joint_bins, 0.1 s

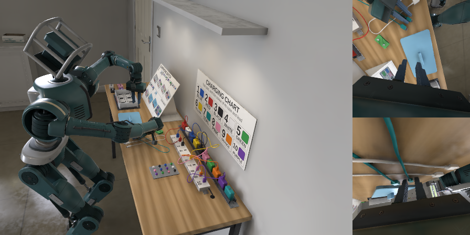R joints 77 -12 -106 51 -43 75 79, 349 176 15, -63 36 -68, -49 -87 0, 19. L joints 127 77 -116 128 -77 93 -55, 334 309 184, 1 0 -100, -97 26 -1, 24. Torso joints 306. Base. Camera 583 -1160 910, 0 87 -49, 100 4 6

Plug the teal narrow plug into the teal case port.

128 128 128 128 128 128 128 1 128 128 128 128 128 128 128 56 128 128 128 128
